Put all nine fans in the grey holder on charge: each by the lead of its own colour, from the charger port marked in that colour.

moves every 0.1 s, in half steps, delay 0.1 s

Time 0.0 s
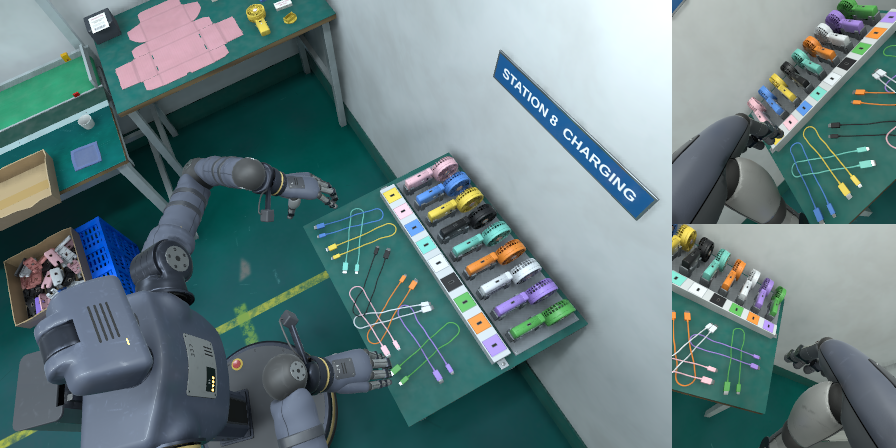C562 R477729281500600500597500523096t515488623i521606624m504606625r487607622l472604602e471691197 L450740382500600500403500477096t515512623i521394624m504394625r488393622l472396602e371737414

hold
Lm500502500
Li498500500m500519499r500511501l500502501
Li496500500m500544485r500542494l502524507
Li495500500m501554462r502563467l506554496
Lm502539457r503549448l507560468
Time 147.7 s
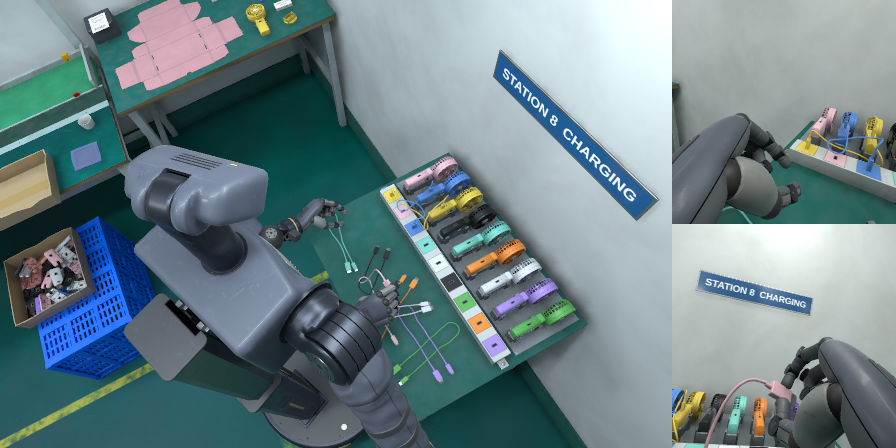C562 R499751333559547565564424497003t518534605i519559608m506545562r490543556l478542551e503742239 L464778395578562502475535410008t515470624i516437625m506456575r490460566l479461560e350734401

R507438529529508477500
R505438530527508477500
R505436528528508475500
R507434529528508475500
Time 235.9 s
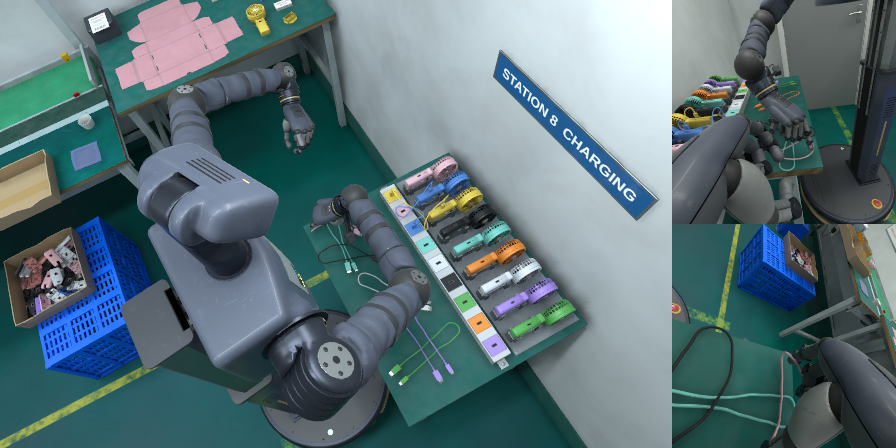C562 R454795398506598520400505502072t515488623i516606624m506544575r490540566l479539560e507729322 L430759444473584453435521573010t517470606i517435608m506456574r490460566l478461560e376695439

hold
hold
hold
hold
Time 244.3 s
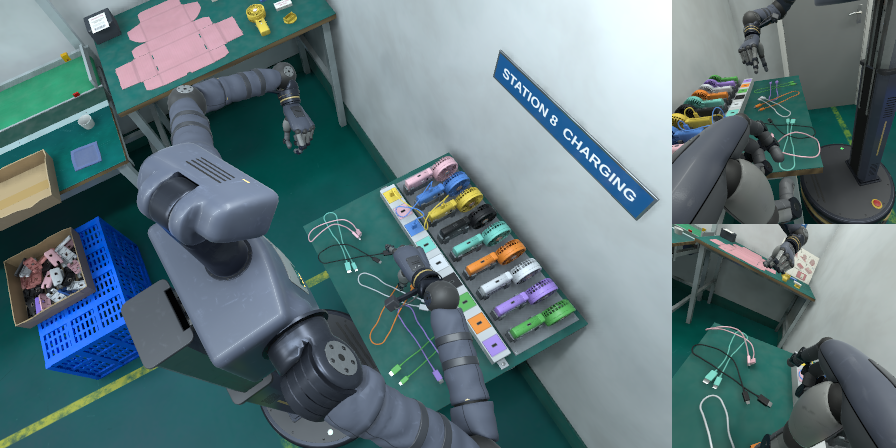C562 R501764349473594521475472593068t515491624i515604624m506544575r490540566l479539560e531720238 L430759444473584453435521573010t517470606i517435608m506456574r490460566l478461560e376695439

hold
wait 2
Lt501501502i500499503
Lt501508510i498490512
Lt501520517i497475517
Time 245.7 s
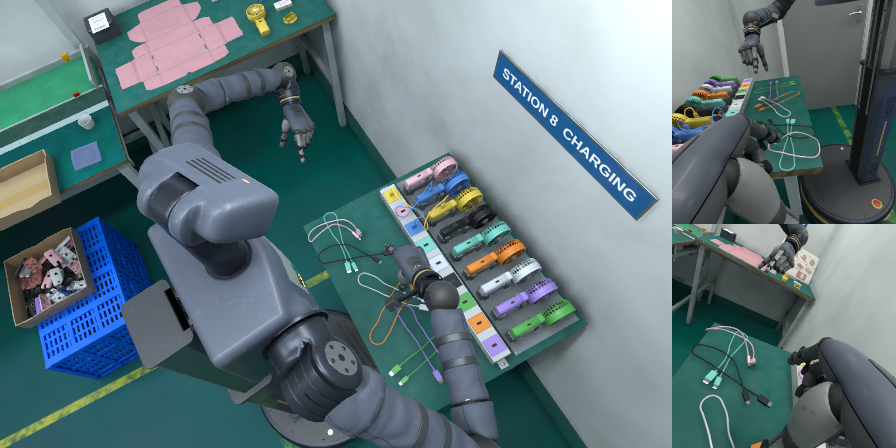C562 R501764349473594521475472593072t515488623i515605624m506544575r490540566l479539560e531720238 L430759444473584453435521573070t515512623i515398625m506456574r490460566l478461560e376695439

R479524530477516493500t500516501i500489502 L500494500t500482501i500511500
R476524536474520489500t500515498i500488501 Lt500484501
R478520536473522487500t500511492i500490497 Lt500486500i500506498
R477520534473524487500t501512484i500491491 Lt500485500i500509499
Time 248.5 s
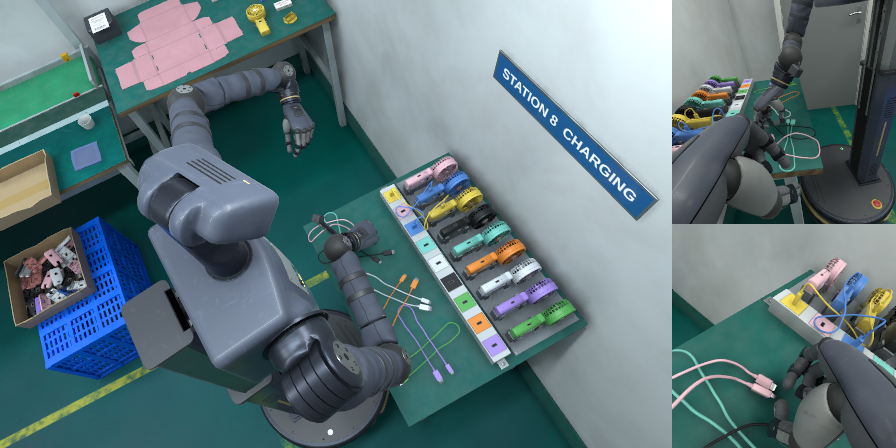C562 R475798387487598515575500566005t518532607i518561608m506543574r490540566l478539560e494754287 L430758444473584453435521573008t515470624i515437625m506457574r490460566l479461560e376695439

R507530499481498483500
R505530498489498491500
R503528499497500497500
R496516505
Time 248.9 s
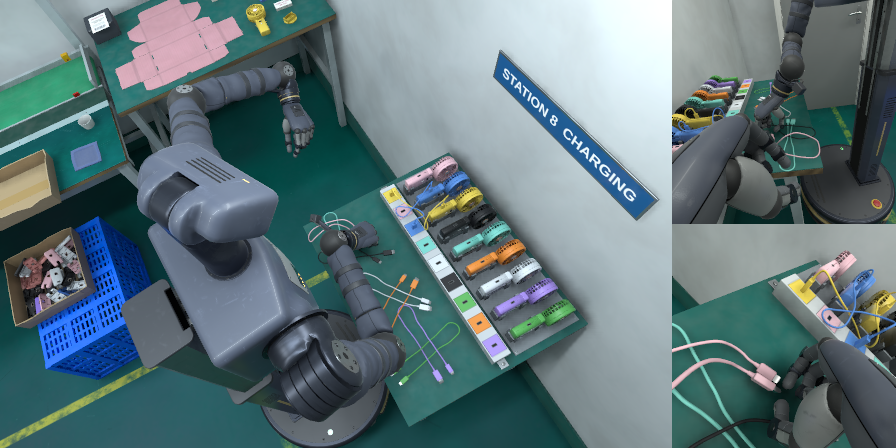C562 R477805386496600503574500567005t518532607i518561608m506543574r490540566l478539560e492753292 L430758444473584453435521573008t515470624i515437625m506457574r490460566l479461560e376695439

R492504510e496496514
R488500514e503494519
R488500514e504492521
R488498512e504492521
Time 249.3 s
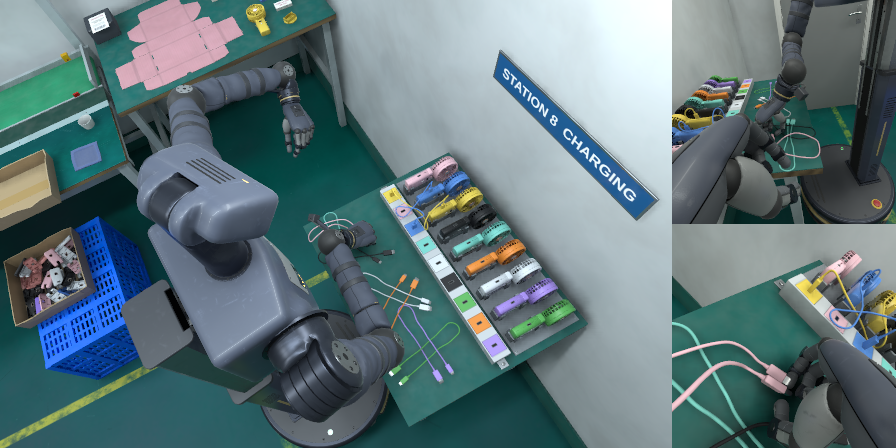C562 R475806388497600504575500567006t518532607i518561608m506543574r490540566l478539560e491753295 L430758444473584453435521573008t515470624i515437625m506457574r490460566l479461560e376695439

R491498511e505492519
R497500507e509492515
R503500503e513492510
hold
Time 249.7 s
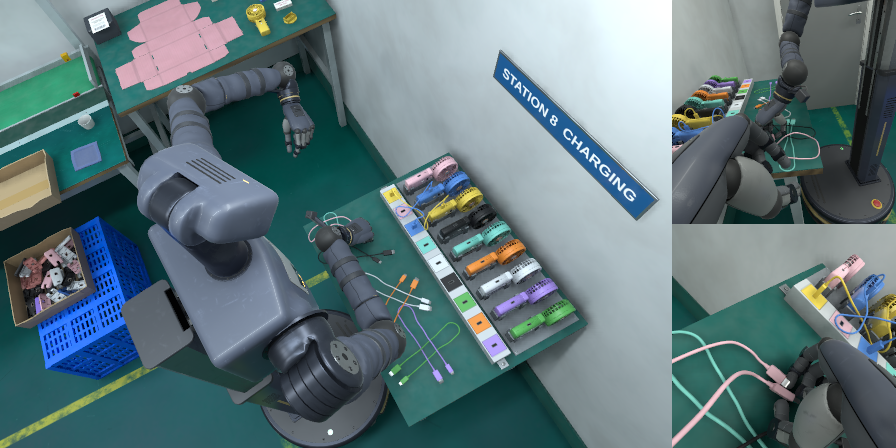C562 R474806391497600504575500567006t518532607i518561608m506543574r490540566l478539560e492751299 L430758444473584453435521573008t515470624i515437625m506457574r490460566l479461560e376695439

hold
hold
Rt500505500i501495500
R502500501
R502502501i501495500
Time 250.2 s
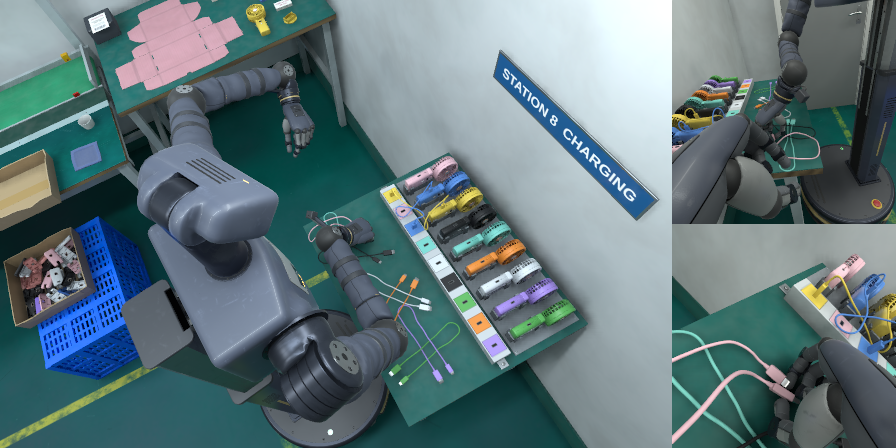C562 R474806390497600504575500567002t518535607i518559608m506543574r490540566l478539560e493751299 L430758444473584453435521573008t515470624i515437625m506457574r490460566l479461560e376695439

Rt500498500i500499500
Rt500500498i500497498m500500499r500500499l500500499
Rt500503497i500495497m500500497r500500497l501500497
Rt500506497i501494497
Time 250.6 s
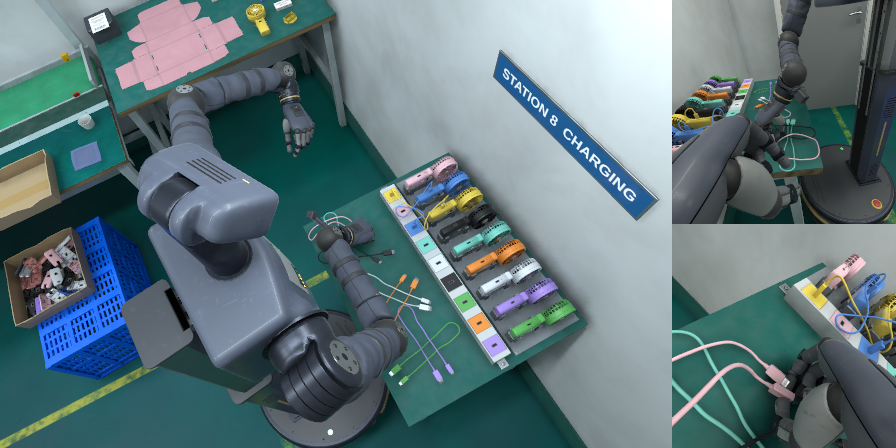C562 R474807391497600504575500567000t518535606i519556607m506543574r490540566l478539559e493751299 L430758444473584453435521573008t515470624i515437625m506457574r490460566l479461560e376695439

Rm500500497r500500497l501501497
Rm500500497r500500497
Rt501505498i501494497m500500497r500500497l500500498
Rm500500497r500500497l500500498
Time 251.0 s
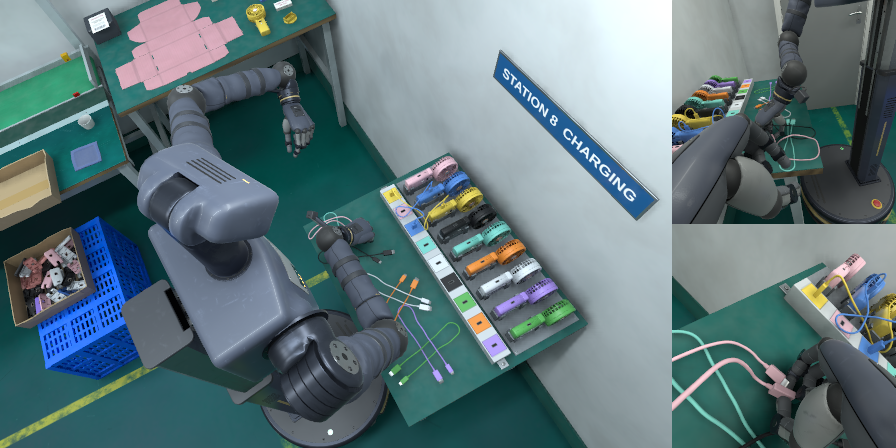C562 R474807391497600504575500567000t517536605i519556607m507544570r490540562l479540556e493751299 L430758444473584453435521573008t515470624i515437625m506457574r490460566l479461560e376695439

Rm500500497r500501497l500500498
hold
Rm500500497r500501497l500501498
hold
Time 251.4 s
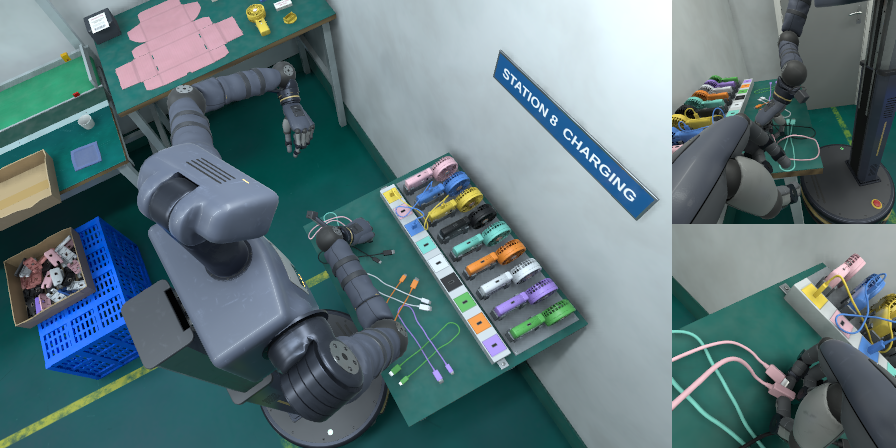C562 R474807391497600504575500567000t518536605i519555608m507544566r490541559l478540553e493751299 L430758444473584453435521573008t515470624i515437625m506457574r490460566l479461560e376695439

hold
R501488498t501510496i502491495m500501499r500502499 L518504477500496494500
R503476497t502514492i503487491 L536508455501490487500
R508468492501500503500t502515492i503486491m500501499l500501499e525490497 L547510439501484481500
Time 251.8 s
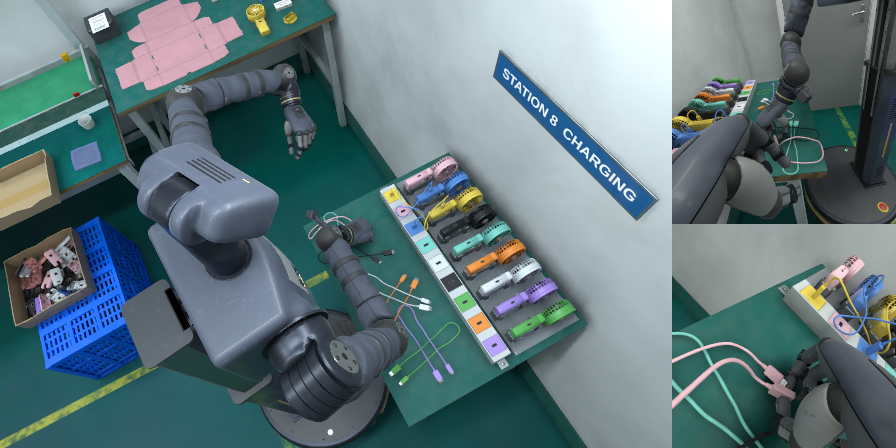C562 R474805391496600504575500567000t518537606i519555608m507544564r490542556l478541552e494751299 L433759441477585452434523572008t515470624i515437625m506457574r490460566l479461560e375695439

R511466489504498506500e534490491 L553510431501480477500
R517466485506496511500i503485491e538494472 L553510429500478474500
R521466481510494517500e540498456 L550510432501476472500
R522470479513494521500e541496448 L549508434501476472500
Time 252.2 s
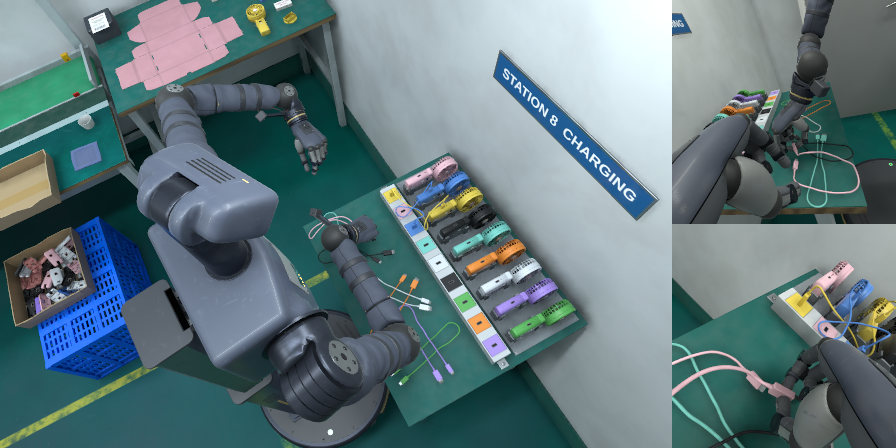C562 R477797388490599507573502568000t518537606i519555608m507545563r490543556l478542551e500749296 L445761426499587451429534562008t515470624i515437625m506457574r490460566l479461560e370692437

R523474477513494521500 L547508435501476472500
R524478480513494521500 L545508439502476470500
R523480481513494521500 L544508441502478470500
R521484481513492521500 L546510441502478470500
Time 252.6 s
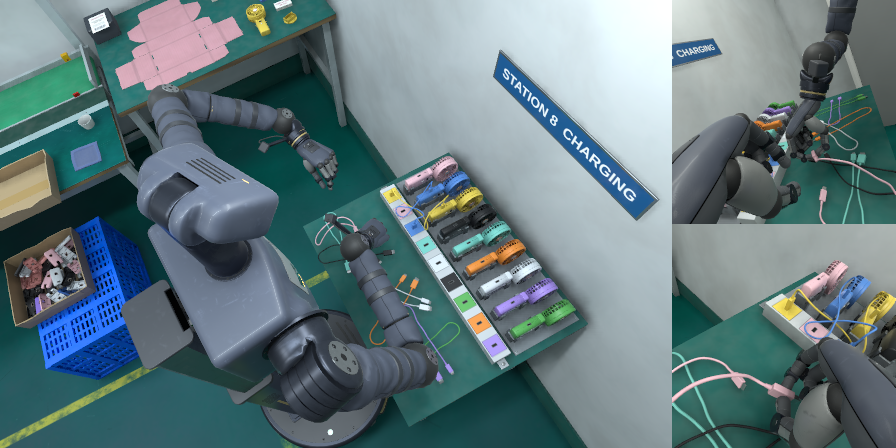C562 R481792384474595516569506572000t518537606i519555608m507545563r490543556l478542551e508748285 L457763413526585454428549550008t515470624i515437625m506457574r490460566l479461560e367690436

R522486479513492521500 L546510441501476472500
R522486479513494521500 L544510441501476472500
R521486481513494521500 L544512441501478472500
R520486482513494521500 L548514442501478472500
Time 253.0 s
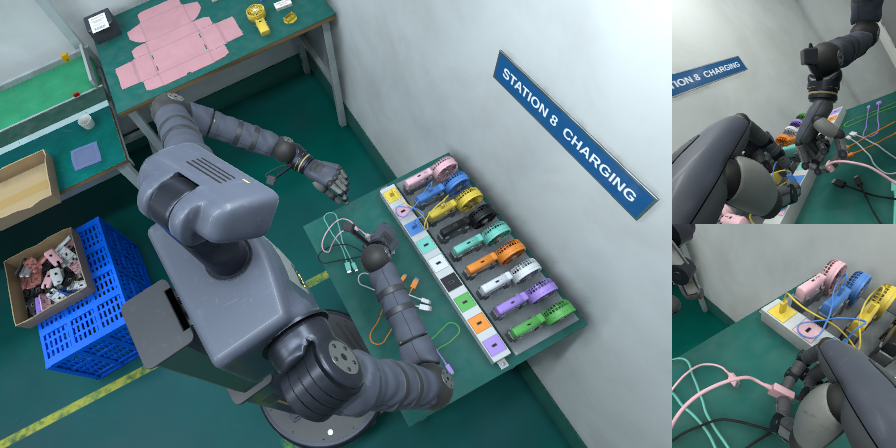C562 R485788380459588524564509576000t518537606i519555608m507545563r490543556l478542551e515745274 L468765400550577462432563538008t515470624i515437625m506457574r490460566l479461560e366695434

R518488484513494521500 L550514443501478472500
R518490484513494521500 L548518447503482477500
R516488483513494521500 L545520454502486484500
R512488486513494521500 L541520465
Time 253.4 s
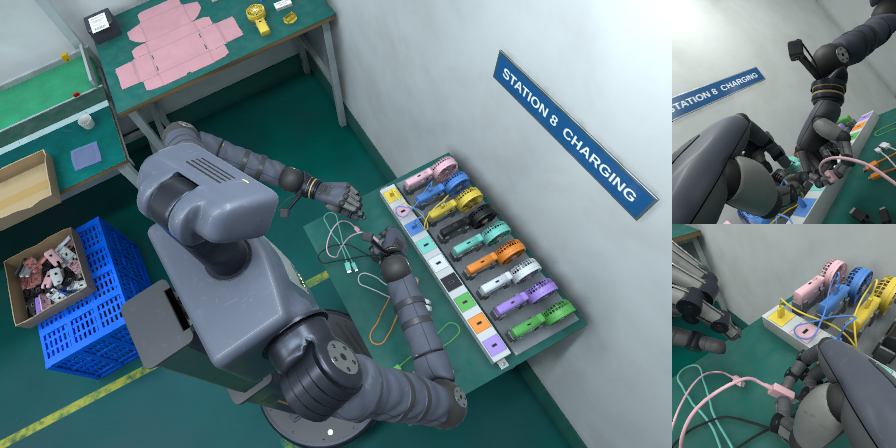C562 R489785376445578530559511580000t518537606i519555608m507545563r490543556l478542551e520741265 L479769388568567471440574530008t515470624i515437625m506457574r490460566l479461560e366714427

R506488490510494517500 L532520476
R503492497506496511500 L518512488
R500498500
hold
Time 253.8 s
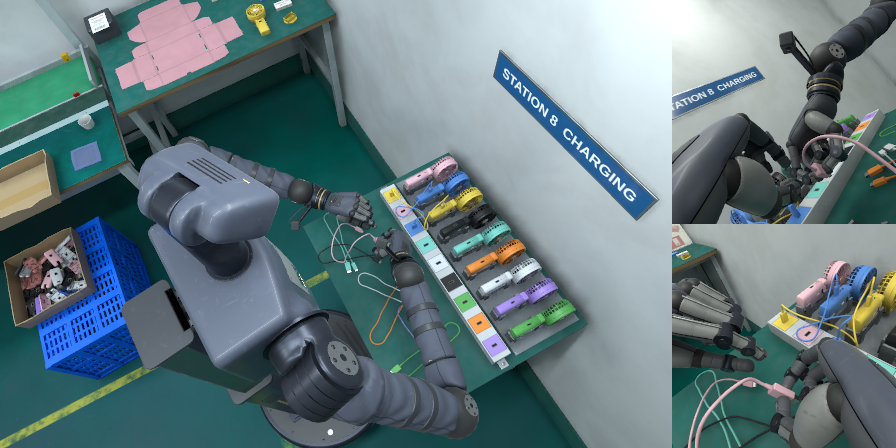C562 R490783375436569532555512583000t518537606i519555608m507545563r490543556l478542551e524737261 L485772384570566472441575529008t515470624i515437625m506457574r490460566l479461560e369724422

hold
L500500500
hold
hold
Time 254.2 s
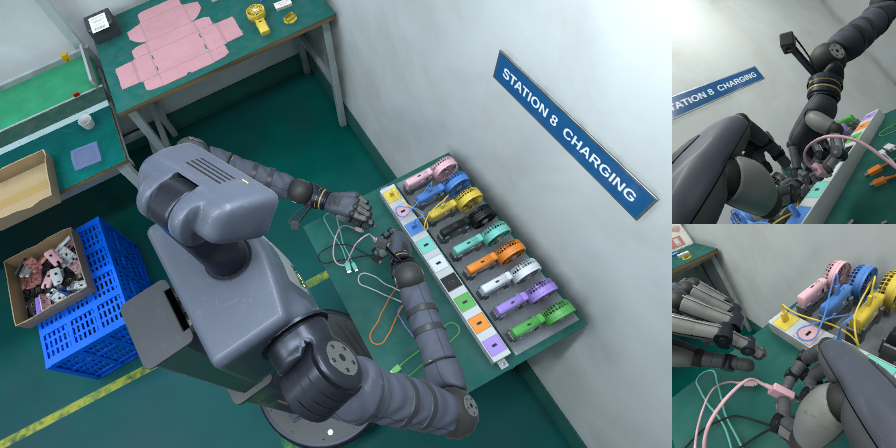C562 R490783375436569532555512583000t518537606i519555608m507545563r490543556l478542551e524737260 L485772384570566472441575529008t515470624i515437625m506457574r490460566l479461560e369724422

hold
hold
hold
hold
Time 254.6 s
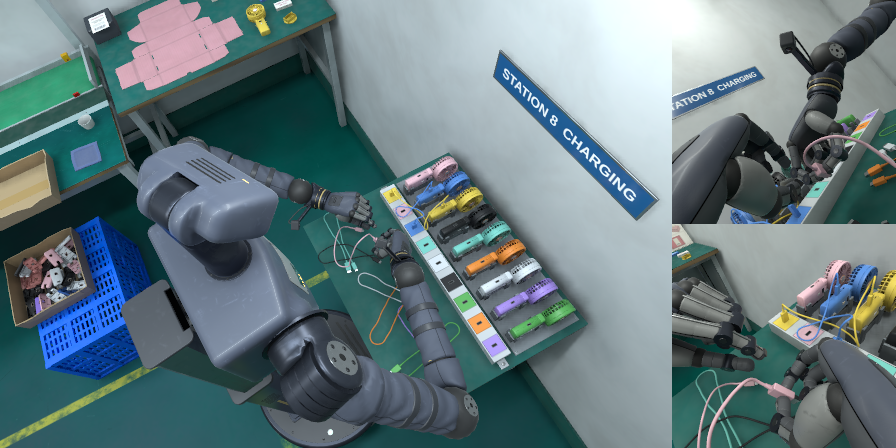C562 R489783375436570532555512583000t518537606i519555608m507545563r490543556l478542551e524737260 L485772384570566472441575529008t515470624i515437625m506457574r490460566l479461560e369724422

hold
hold
hold
hold
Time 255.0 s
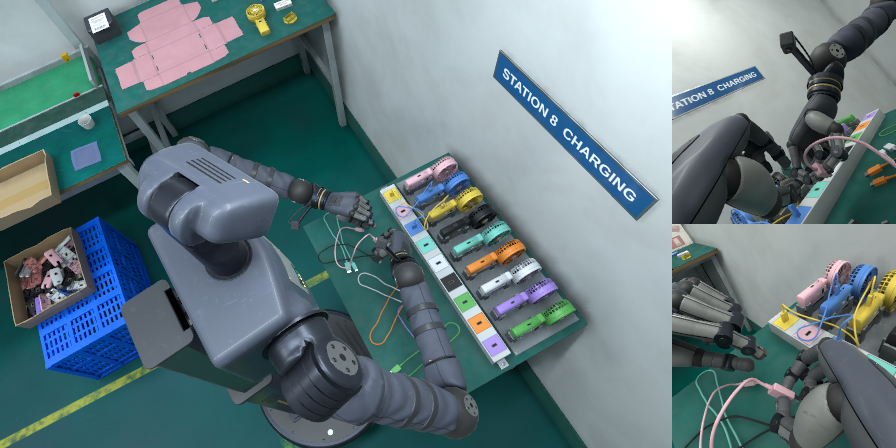C562 R490783375436570532555512583000t518537606i519555608m507545563r490543556l478542551e524737260 L485772384570566472441575529008t515470624i515437625m506457574r490460566l479461560e369724422

hold
hold
hold
L498504484497492501500
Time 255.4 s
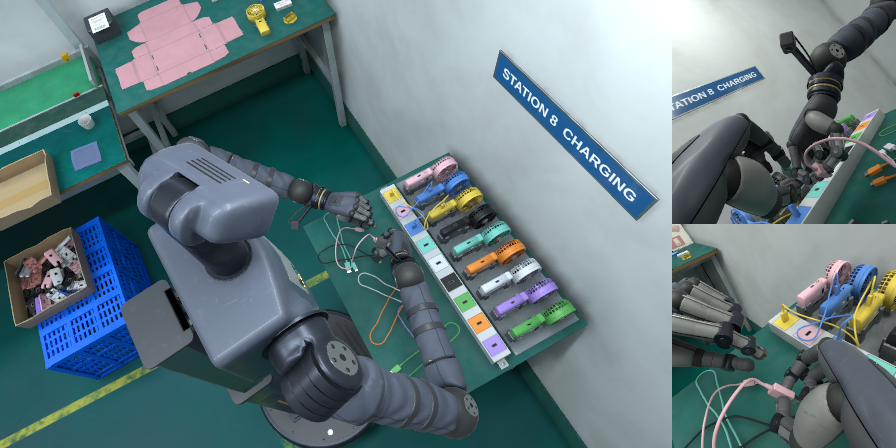C562 R490783375436570532555512583000t518537606i519555608m507545563r490543556l478542551e524737261 L485772384570566472441575529008t515470624i515437625m506457574r490460566l479461560e369724422

L498510469497486503500
L504518465498488504500
L512522472498492504500
L515520480
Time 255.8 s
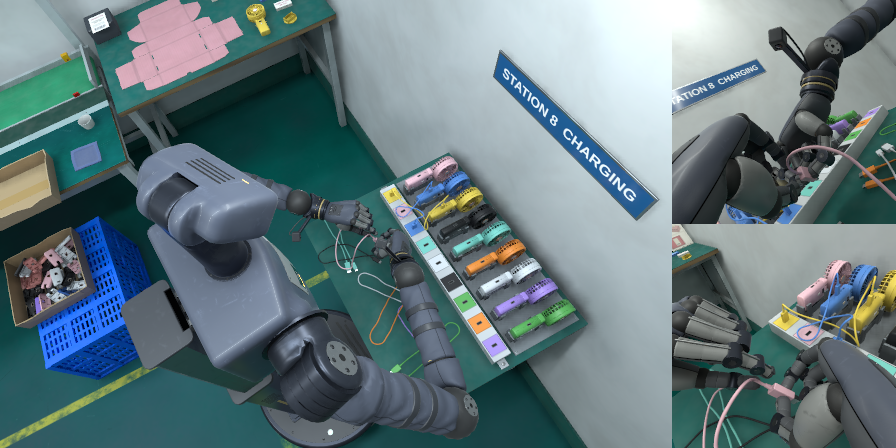C562 R489783375436570532555512583000t518537606i519555608m507545563r490543556l478542551e524737261 L486775378571567476437574523008t515470624i515437625m506457574r490460566l479461560e367729415

L514516488
L507508494
hold
hold
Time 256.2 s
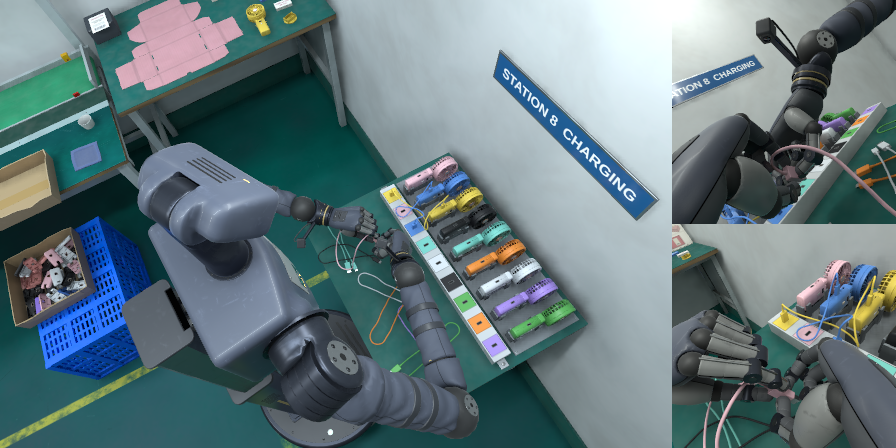C562 R490783375436570532555512583000t518537606i519555608m507545563r490543556l478542551e524737260 L488778376570567477437574522008t515470624i515437625m506457574r490460566l479461560e368733412

hold
hold
Lt500496500i500504500
Lt500495500i500505500
